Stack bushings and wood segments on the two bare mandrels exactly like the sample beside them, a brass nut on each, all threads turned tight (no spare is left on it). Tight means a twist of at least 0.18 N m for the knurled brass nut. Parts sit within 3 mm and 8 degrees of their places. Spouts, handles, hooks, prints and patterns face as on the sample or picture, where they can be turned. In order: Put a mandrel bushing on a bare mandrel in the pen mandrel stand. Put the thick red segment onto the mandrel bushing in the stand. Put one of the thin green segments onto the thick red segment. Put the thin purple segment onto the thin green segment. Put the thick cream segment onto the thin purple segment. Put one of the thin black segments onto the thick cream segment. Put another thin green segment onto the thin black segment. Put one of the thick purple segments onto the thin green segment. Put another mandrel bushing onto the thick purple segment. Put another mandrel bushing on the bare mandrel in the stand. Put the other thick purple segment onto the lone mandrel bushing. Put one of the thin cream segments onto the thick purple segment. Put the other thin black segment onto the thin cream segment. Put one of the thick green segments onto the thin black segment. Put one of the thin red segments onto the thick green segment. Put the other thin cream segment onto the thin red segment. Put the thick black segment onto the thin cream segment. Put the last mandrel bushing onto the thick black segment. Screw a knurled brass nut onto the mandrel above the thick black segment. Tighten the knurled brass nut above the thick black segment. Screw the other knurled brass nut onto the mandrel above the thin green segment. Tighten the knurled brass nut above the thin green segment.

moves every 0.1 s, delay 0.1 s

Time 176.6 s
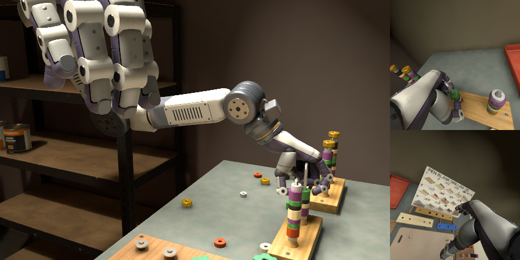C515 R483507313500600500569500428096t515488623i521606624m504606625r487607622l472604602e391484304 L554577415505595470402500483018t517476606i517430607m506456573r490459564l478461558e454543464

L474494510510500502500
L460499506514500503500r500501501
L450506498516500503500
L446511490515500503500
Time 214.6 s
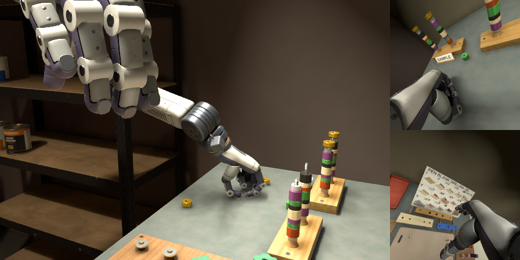C515 R483507313500600500569500428096t515488623i521606624m504606625r487607622l472604602e391484304 L530597458500600499401500484004t518467606i518440607m507457569r490460562l479460556e440528502

Lt501496498i501505498m500500497r500500497l500500498
L500498500m500500497l500500498
L500493499m500500497r500499497l500499498
L501483495
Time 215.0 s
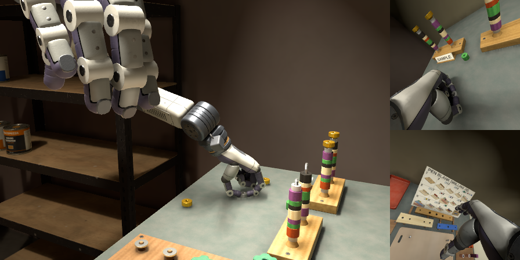C515 R483507313500600500569500428096t515488623i521606624m504606625r487607622l472604602e391484304 L530597458500600500401500484003t518467606i519440608m507457566r490460559l479460554e440528502

L502474490t500497499m500499498l500499498
L505466481e514493500
L509461472r500499499l500499499e522494495
L513461465
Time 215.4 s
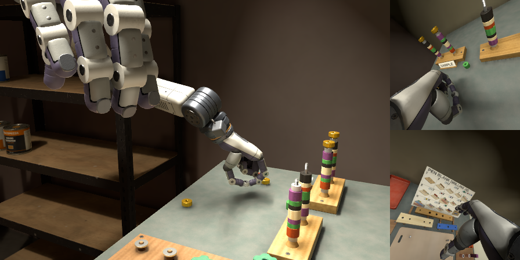C515 R483507314500600500569500428096t515488623i521606624m504606625r487607622l472604602e391484304 L531586453500600500401500484004t518467606i519440608m507456563r490459557l478459551e442526503

L517463463
L520466461m500499499r499499499
L523467460500499500500
L525471460
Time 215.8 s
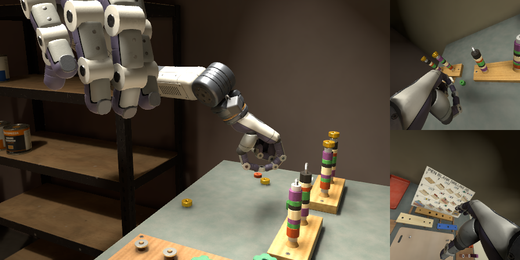C515 R483507313500600500569500428096t515488623i521606624m504606625r487607622l472604602e391484304 L538572438500600500401500484004t518467606i519440608m507455563r490458556l478458551e454526497

L527473461
L528475462
L527478464
L522485472
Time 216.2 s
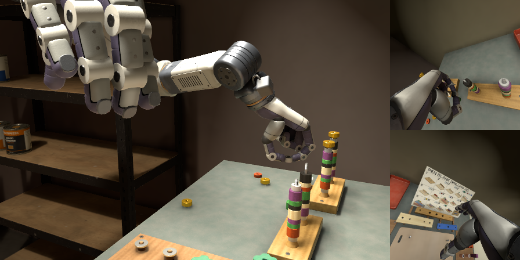C515 R483507313500600500569500428096t515488623i521606624m504606625r487607622l472604602e391484304 L548561423500600500401500483004t518467606i519440608m507455562r490458556l478458551e467526483

L516491480500500500500
L508496490
hold
hold
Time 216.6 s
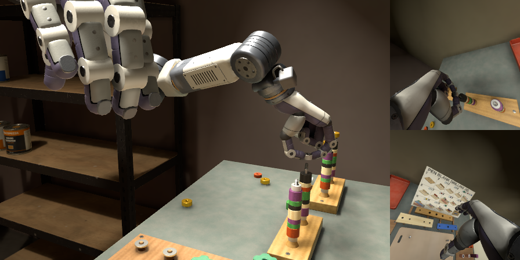C515 R483507313500600500569500428096t515488623i521606624m504606625r487607622l472604602e391484304 L554558416500600500401500483004t518467606i519440608m507455562r490458556l478458551e474525472

hold
hold
L501503500
L501505500
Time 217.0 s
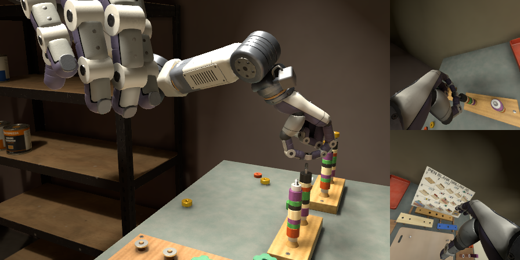C515 R483507314500600500569500428096t515488623i521606624m504606625r487607622l472604602e391484304 L554558416500600500401500483004t518467606i519440608m507455562r490458556l478458551e474526472

L500506500
L499505501
L499505500
L500505500
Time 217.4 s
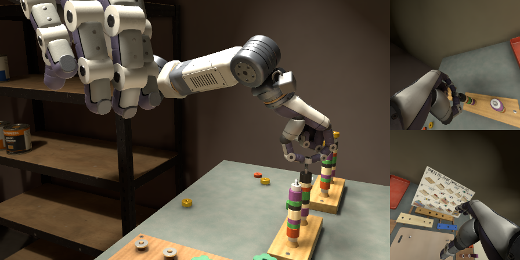C515 R483507313500600500569500428096t515488623i521606624m504606625r487607622l472604602e391484304 L554560416500600500401500483004t518467606i519440608m507455562r490458556l478458551e473526472

L500507500
L500509500e499500502
L500510500499500500500
L500508500498500500500
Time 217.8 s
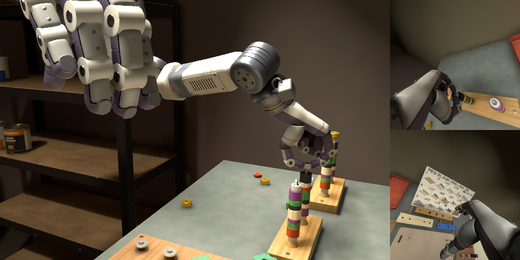C515 R483507313500600500569500428096t515488623i521606624m504606625r487607622l472604602e391484304 L554563416500600500401500483004t518467606i519440608m507455562r490458556l478458551e473527472

L500505500
hold
L500501500499500500500
hold
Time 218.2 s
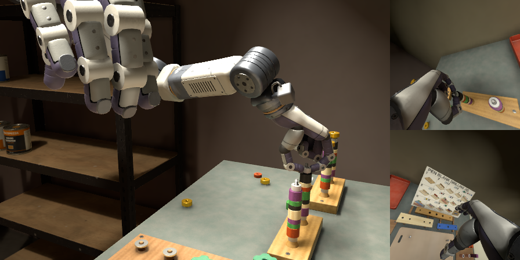C515 R483507313500600500569500428096t515488623i521606624m504606625r487607622l472604602e391484304 L554565416500600498401500483004t518467606i519440608m507455562r490458556l478458551e472527473

hold
Lt500498500i500503499
Lt499500500i500501500
Lt500502500i500498500
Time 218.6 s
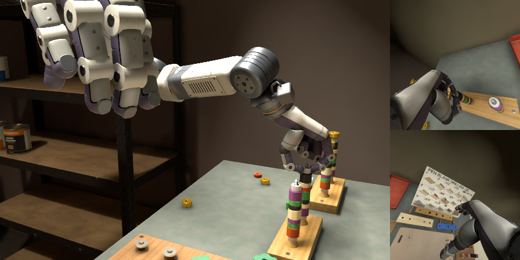C515 R483507313500600500569500428096t515488623i521606624m504606625r487607622l472604602e391484304 L554565416500600497401500483005t518467607i518440608m507455562r490458556l478458551e472527473

Lt500505501i500496500
Lt499510500i499489499m500501503r500501502l500501501
Lt499509501m500501506r501503503l500500503
Lt499505500i499494500r500501506l500501503
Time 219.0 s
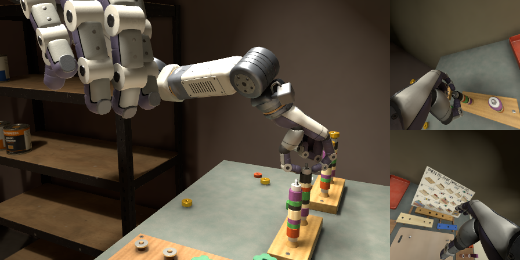C515 R483507313500600500569500428096t515488623i521606624m504606625r487607622l472604602e391484304 L554565416500600497401500483015t518475607i518433608m507455564r490458557l478459552e472527473

Lt499501499m500500506r500501504l501503504
Lt500499499m500500506r500500503l501502505
Lr500500502l500500503
L500496502m499501503r500500502l500499503
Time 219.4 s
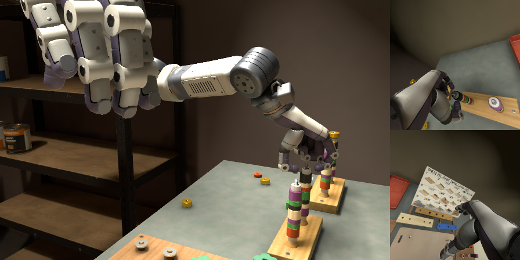C515 R483507313500600500569500428096t515488623i521606624m504606625r487607622l472604602e391484304 L554565416500600497401500483019t517477606i517430608m507456572r490460562l479461557e472527473

L499490505r500500502l500500502
L498481511r500500502
L498473517501499500500r500500502
L498471520502499500500r500500502
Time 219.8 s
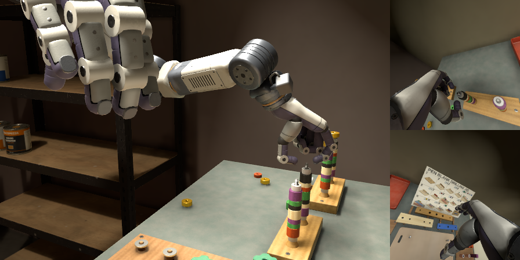C515 R483507313500600500569500428096t515488623i521606624m504606625r487607622l472604602e391484304 L553560419500600497401500483018t517477606i517430608m506457574r490460565l478461559e472526475

L498477517502499500500
L499485511502499500500
L500493505
hold
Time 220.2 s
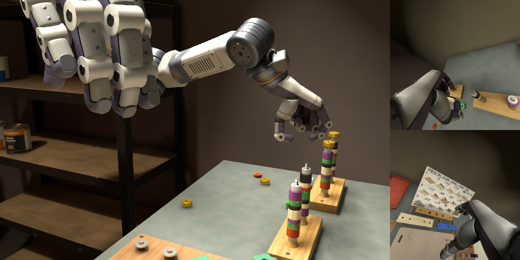C515 R483507314500600500569500428096t515488623i521606624m504606625r487607622l472604602e391484304 L553551424501600500402501481018t517477606i517430608m506457574r490460566l478461559e473522480

hold
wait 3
Lt500501501i499499502m500500501
Lt501506509i499492511m500499512
Lt502518517i501479517m499486535
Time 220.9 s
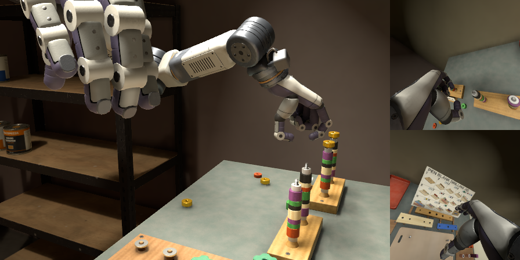C515 R483507313500600500569500428096t515488623i521606624m504606625r487607622l472604602e391484304 L553551425500600500402500481019t517477607i517429609m506457574r490460566l478461559e473522480

Lt499528516i503470514m499456548
Lt500529508i505477506m501442538
Lt498519500i506489500m502452517
Lt498509498i505495499m502473502
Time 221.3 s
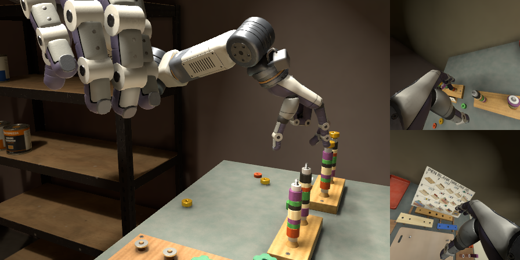C515 R483507313500600500569500428096t515488623i521606624m504606625r487607622l472604602e391484304 L553551425500600500402500481088t517507624i520398625m505411626r490460566l478461559e473522480

hold
Li501497499
hold
Lt499496501i500503501m500502500
L500501503t499482502i500512501m500512500
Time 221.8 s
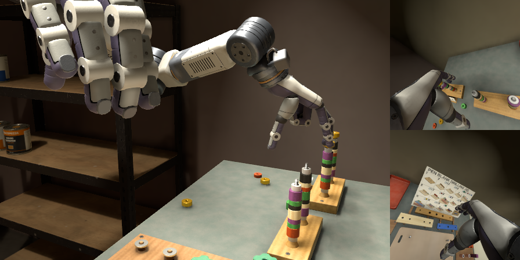C515 R483507313500600500569500428096t515488623i521606624m504606625r487607622l472604602e391484304 L553551425500600500402500481096t515512623i524394624m507394625r490460566l478461559e473522480

L499503507i500512501
L498506515i500512500m500512500
L497509522t500490500i500510500m500512500
L496511529t500489500i500511500m500512500
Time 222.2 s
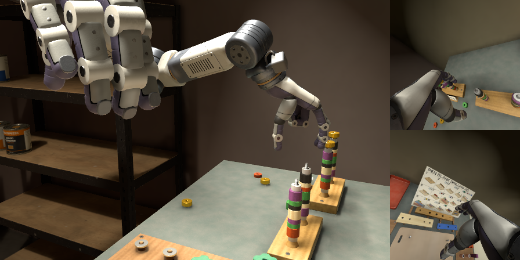C515 R483507313500600500569500428096t515488623i521606624m504606625r487607622l472604602e391484304 L552553428500600500402500481072t515495625i524409626m507407625r490460566l478461559e472522482

L496512534t500488500i500511500m500512500
L496513537t500490500i500511500m500512500
L496515538t500491500i500512500m500512500e481495525
L495516537t501500500i500501500m500501500
